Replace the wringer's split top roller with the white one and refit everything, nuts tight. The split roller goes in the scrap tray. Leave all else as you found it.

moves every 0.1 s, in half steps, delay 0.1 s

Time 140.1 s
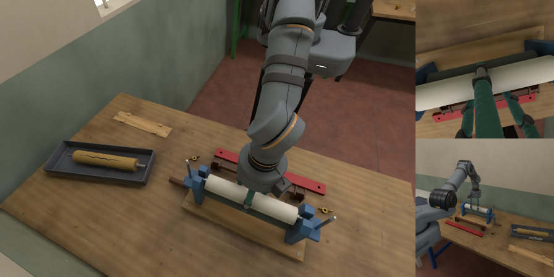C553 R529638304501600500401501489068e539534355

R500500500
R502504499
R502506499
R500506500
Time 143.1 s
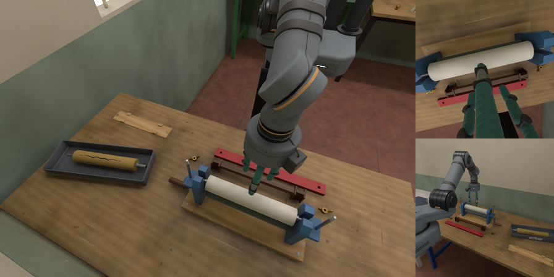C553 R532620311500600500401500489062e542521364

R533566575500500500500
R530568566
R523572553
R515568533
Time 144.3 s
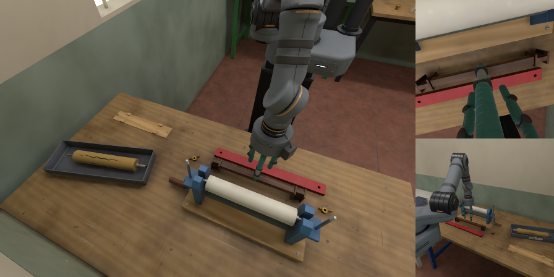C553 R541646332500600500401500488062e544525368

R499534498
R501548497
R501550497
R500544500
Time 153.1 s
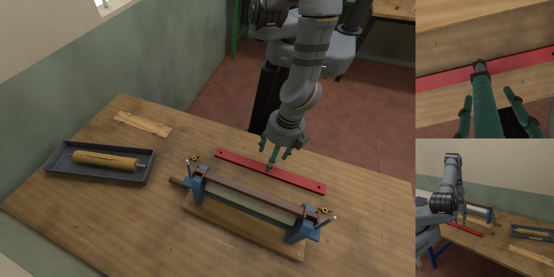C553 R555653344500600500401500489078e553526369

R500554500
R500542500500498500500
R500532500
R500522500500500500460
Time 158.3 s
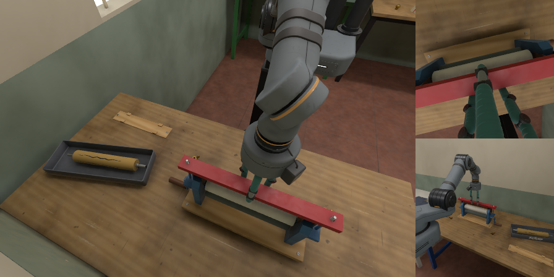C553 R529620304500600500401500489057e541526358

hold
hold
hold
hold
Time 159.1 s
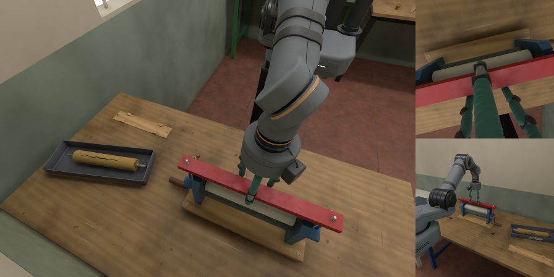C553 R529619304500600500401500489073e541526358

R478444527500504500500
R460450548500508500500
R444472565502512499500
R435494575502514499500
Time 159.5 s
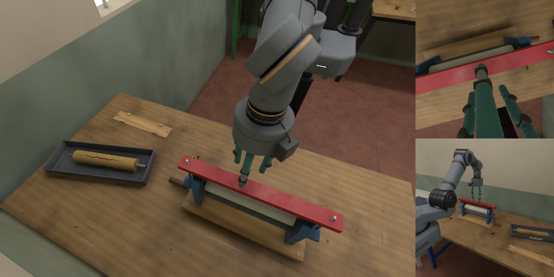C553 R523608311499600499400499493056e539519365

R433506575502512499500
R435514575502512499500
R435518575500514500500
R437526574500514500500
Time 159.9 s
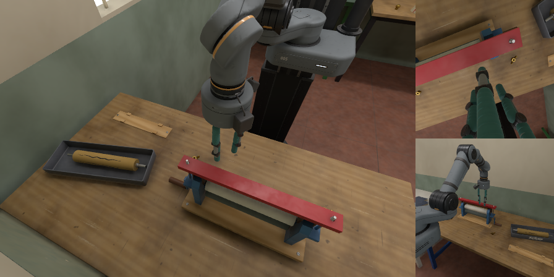C553 R508610328500600500400500503046e531514377

R439534573500512500500
R440544567502512499500
R445556563503512501500
R452568555501510502500
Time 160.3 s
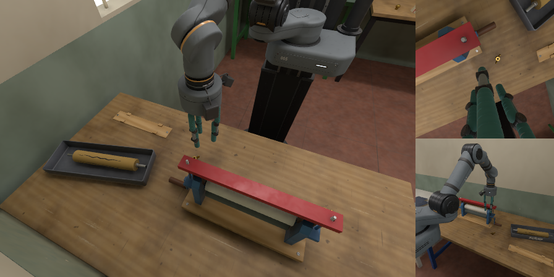C553 R494619343500600500401500513046e522514386

R459578546500508500500e458534515
R469586536500506500500
R477592525498504501500
R485592515
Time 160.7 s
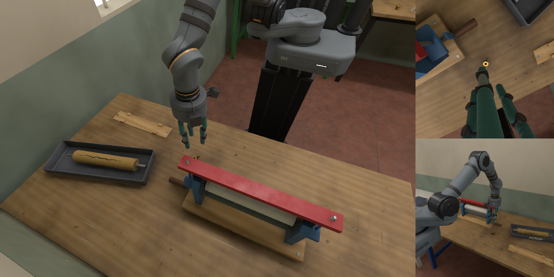C553 R486637353501600500402500519046e513522388

R491588509501502502500
R497574504
R500552500498500501500
R499528498
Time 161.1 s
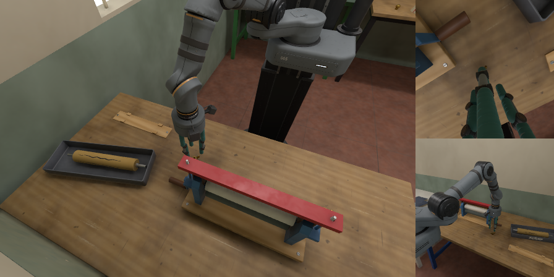C553 R485655355500600501402500520046e507533383

R500510500
hold
hold
hold
R499514498500500500493
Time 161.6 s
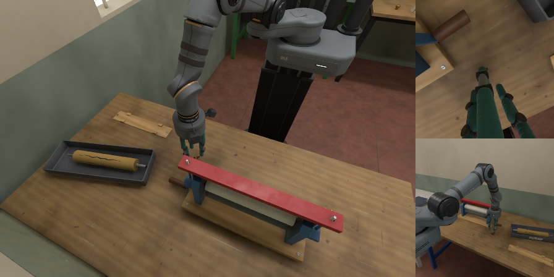C553 R485657355500600500402500520046e506536383

R497528499
R497538499
R499540498
R499534498
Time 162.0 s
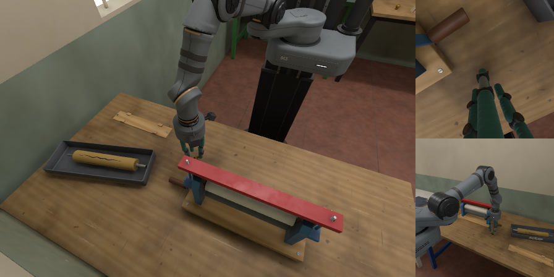C553 R484663354500600500402500520039e505540381

R500524500498502501461
R500512500
R500506500500500500500
hold
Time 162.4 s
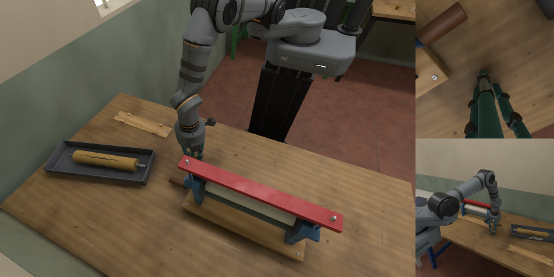C553 R484668354500600500402500521029e504544380

R500500500
hold
hold
R500482500
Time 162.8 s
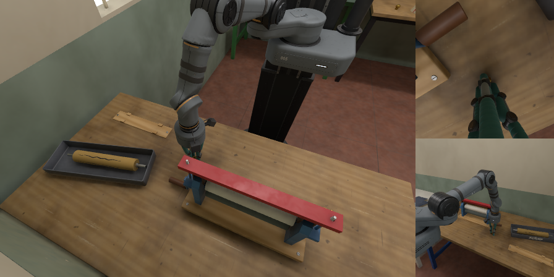C553 R484668354500600500402500521018e504545380

R500462500
R500438500
R501420497
R501408493502502499500
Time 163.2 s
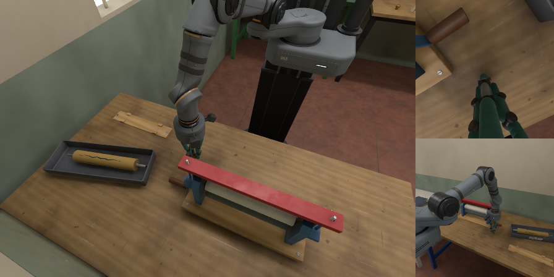C553 R484661354500600499402500521018e505538381

R500404487
R501402477502504499500
R502404470502506499500
R502408461502508499500
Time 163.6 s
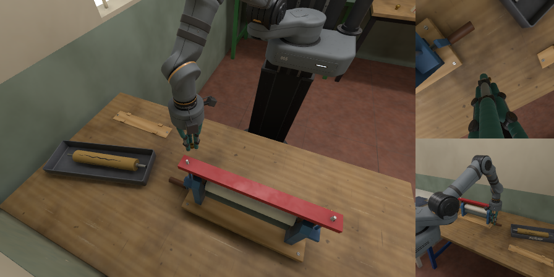C553 R484639351500600499403500522018e510525385

R501412450500508500500e521482493
R501418441501510502500
R501426434502510499500
R502430427500512500500
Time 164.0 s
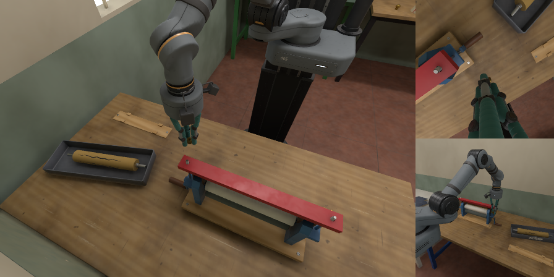C553 R485620341500600500404500529018e516519384

R503436424500512500500
R502446431501512502500
R501462441501510502500
R500490462500506500500
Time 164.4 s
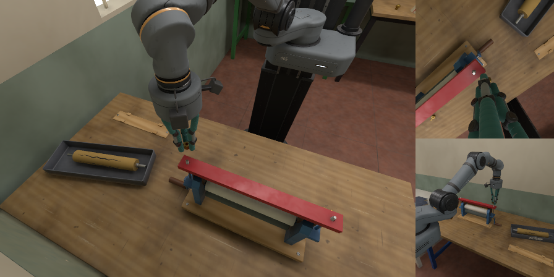C553 R485605325500600500407500537018e518523373

R500512482
hold
hold
R500500500
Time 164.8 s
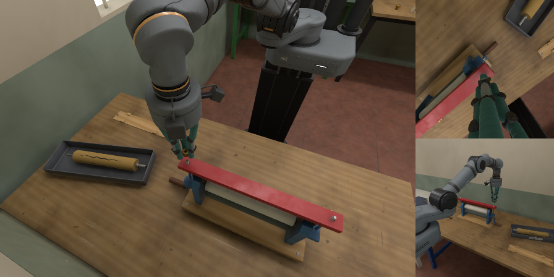C553 R485605320500600500408500539018e518527369

hold
R499504498
R499516498
R499528498
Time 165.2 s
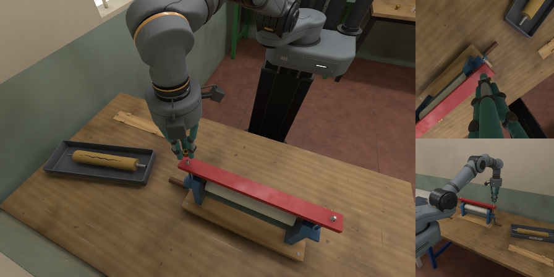C553 R485605320500600500408500539018e518527369

R501532497
R500528500
R500520500
R500514500
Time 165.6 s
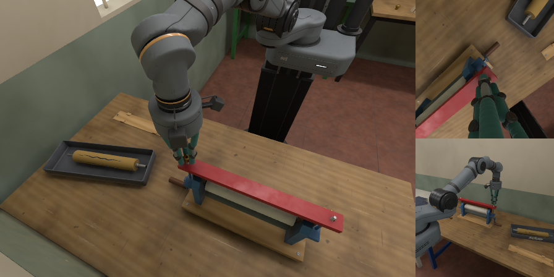C553 R485612320500600500408500539018e518529368

R500512500
R500512500498508501500
R502506499498546501500
R502504499498586501500
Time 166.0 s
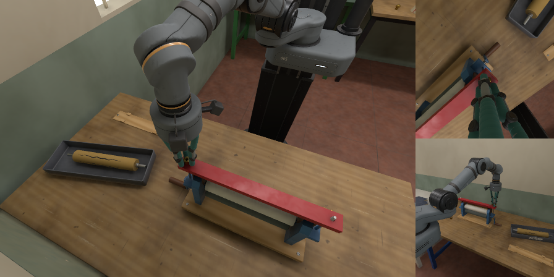C553 R485615320500600500409500542018e517530368

R502504499499602498500
R502504499497606499500
R503504496497608499500e500498500
R503504496497600499500
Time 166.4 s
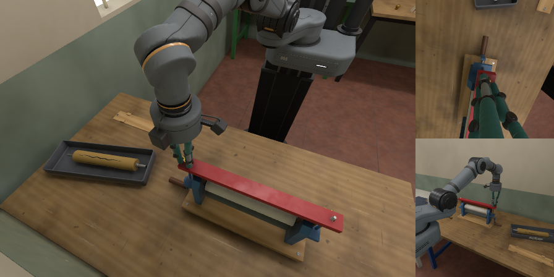C553 R485615320500600500459499591018e518529368

R503504496497562499500
R502504495498522501500
hold
hold
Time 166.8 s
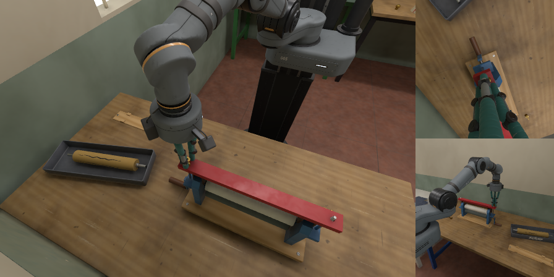C553 R485615320500600501506499600018e518529367

R499500498500500500500
hold
hold
hold
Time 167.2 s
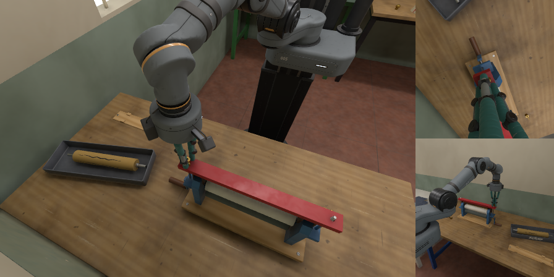C553 R485615320500600501506499600018e518529367

R501500497500500500538
hold
hold
hold
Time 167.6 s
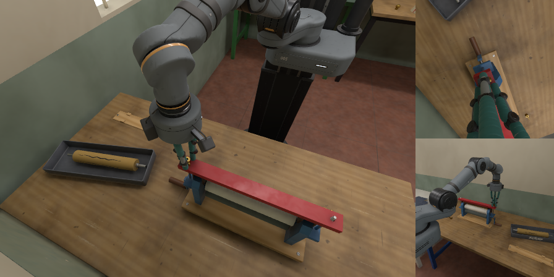C553 R485615320500600501506499600028e518529367

hold
hold
hold
hold
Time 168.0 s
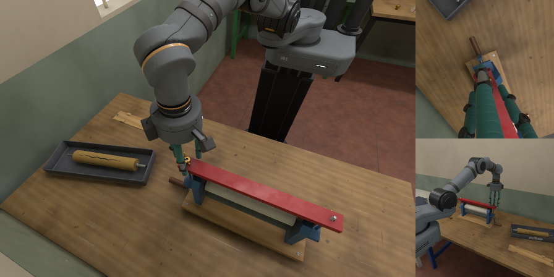C553 R485615320500600501506499600056e518529367

hold
R500500509
R500500518498500501500
R485500524498496501500
R468500526500492500500
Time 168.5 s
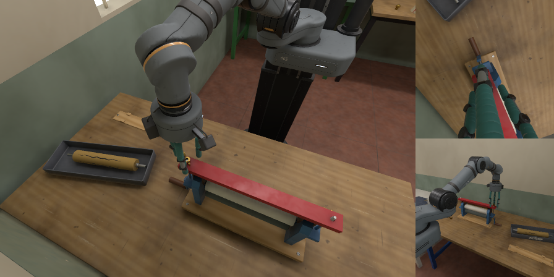C553 R485615322500600500506500600056e518527369

R467500531500492500500
R480502540500492500500
R503500544500490500500
R519498540500490500500
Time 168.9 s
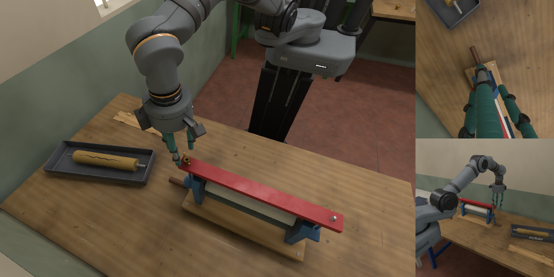C553 R479615329500600500500500600056e515525374

R533498524500490500500
R540500508502492499500
R542502489502492499500
R535500473500490500500
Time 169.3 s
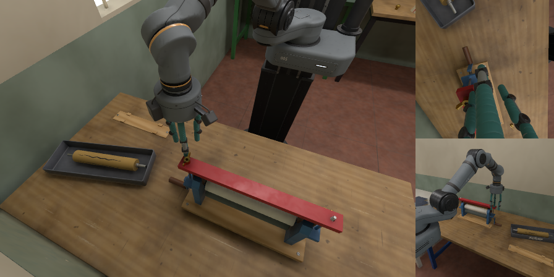C553 R485615335499600500493500600056e518519379

R520500460500490500500
R500502453500490500500
R480502458499490498500
R464500467500490500500
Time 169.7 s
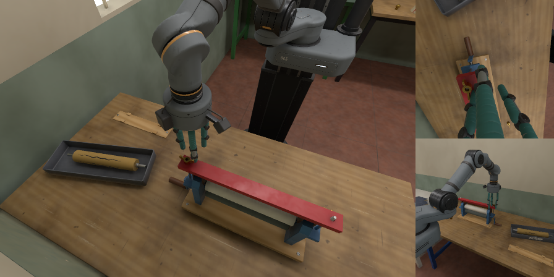C553 R489615327499600500486500599055e520521374

R452500487500490500500
R446500505500492500500
R452500525498492501500
R469500539498492501500
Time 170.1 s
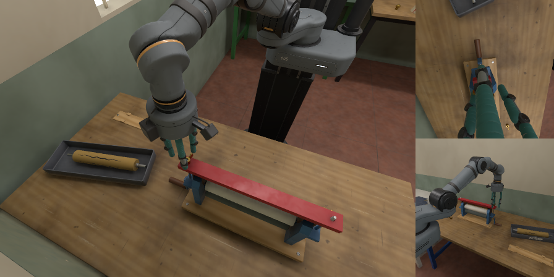C553 R481615323500600501478500598056e515529369

R490500546500492500500
R510500545501492502500
R526500532501490502500
R539500518500490500500
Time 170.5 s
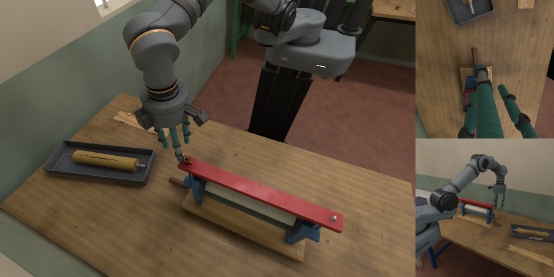C553 R478615332500600500472500596057e514524376

R544500497501492497500
R541500479502492499500
R527500461502490499500
R511500451500490500500
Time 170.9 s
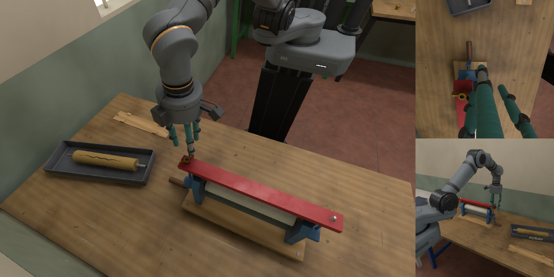C553 R486615333499600500465500594056e518519377

R488502455500490500500
R471500461500490500500
R454500477498490501500
R444502497498490501500
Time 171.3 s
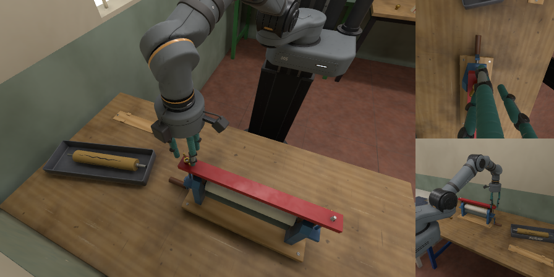C553 R485615323500600501458499591055e518527369

R450500517498492501500
R460500532499492503500
R479500542499492503500
R498500544499492503500
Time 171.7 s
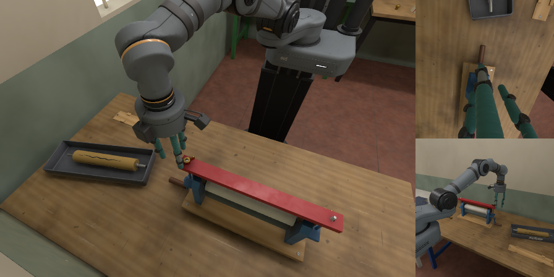C553 R476615326501600500451500587057e512531370

R519500537500492500500
R536500526500490500500
R543500505500490500500e520478512
R543498487502492499500e519494497
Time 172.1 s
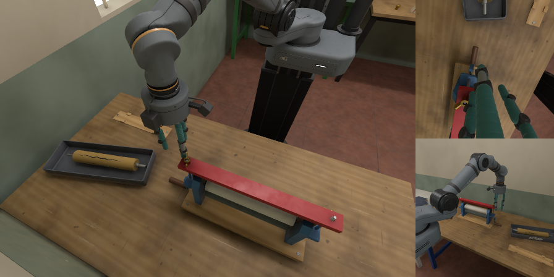C553 R479616333500600499446500584056e514522377

R533500469502490499500
R519502454502490499500
R497502452502490499500
R479500455500490500500
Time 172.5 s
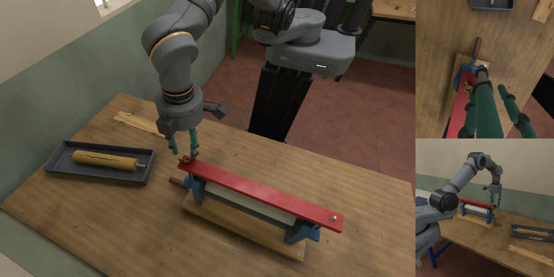C553 R485615328500600500440499580054e518524374

R457500470498490501500
R448502487498492501500
R449502506498492501500
R458500524499492503500
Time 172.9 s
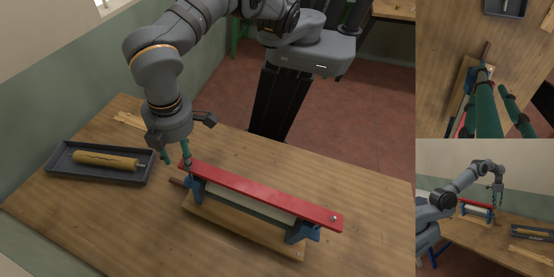C553 R479615321501600501434500575056e514534367

R473498539499492503500
R492500545498492501500
R512500541500492500500
R530500532500490500500
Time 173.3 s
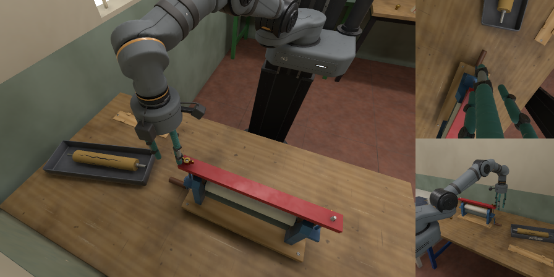C553 R473616328500600500429500571056e511531372

R542500512500490500500
R545498495502490499500
R539500475501490497500
R528502458501490497500
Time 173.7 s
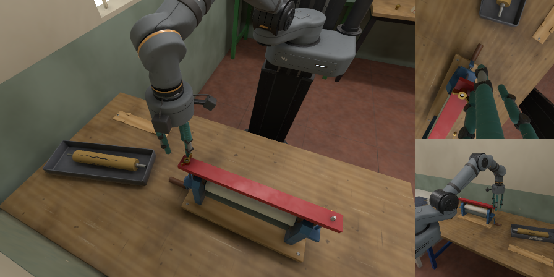C553 R480615331499600500424499565056e515523376

R508500451502490499500
R488500452500492500500
R463500460498492501500
R456502476498492501500
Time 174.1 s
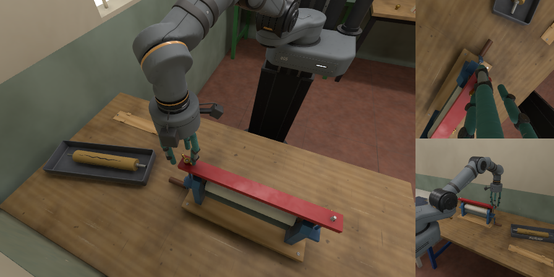C553 R483616322500600501420500560055e516530368

R491502491498494501500
R542500503
R549498508
hold
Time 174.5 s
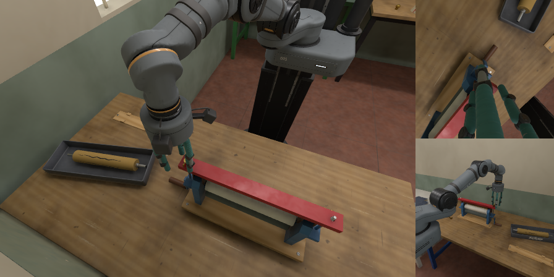C553 R482616319500600500417500556056e516532367

R501502502
R497504499500500500460
R502500499500500500460
R503498501500500500460
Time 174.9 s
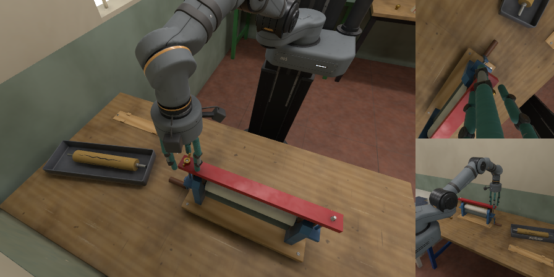C553 R485616320500600500417500556055e518529368

R500500500500500500460
R497502499500500500460
hold
R498500488
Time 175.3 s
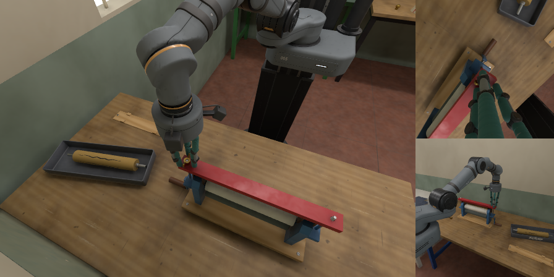C553 R485616321500600501417500556029e518529368

hold
hold
hold
R498498483496544502500
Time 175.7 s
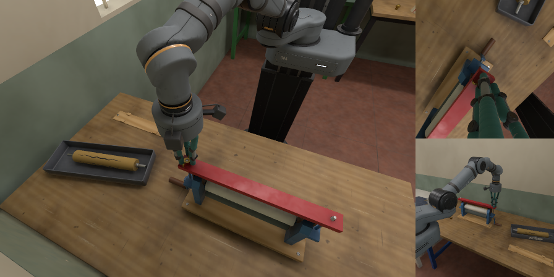C553 R485616322501600501417500556020e517529368

R498498483496588502500
R495498482496602502500
R492498484496598502500e499502498
R490498485496568502500e496504502
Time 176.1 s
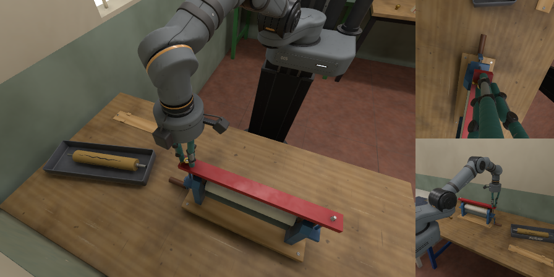C553 R486616322501600501457499590020e518528367

R489498488496534502500
R487498489497518504500
R487498489497516504500
R487498489496516502500
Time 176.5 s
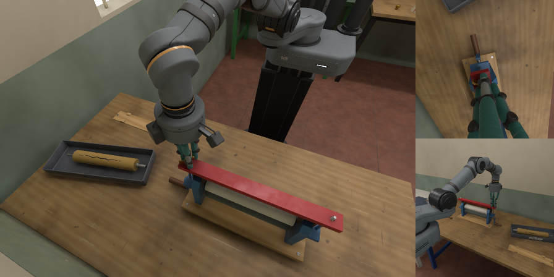C553 R487616321501600501490499599020e518529367

R485498490497514504500
R485498490497510504500
hold
hold
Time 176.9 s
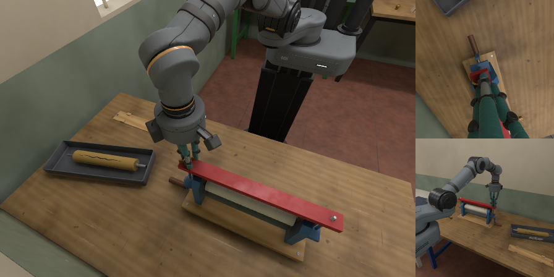C553 R487616321501600501499499600020e518529367

R485498490497508504500
R485498490497512504500
R486498491497514504500
R485498492497516504500
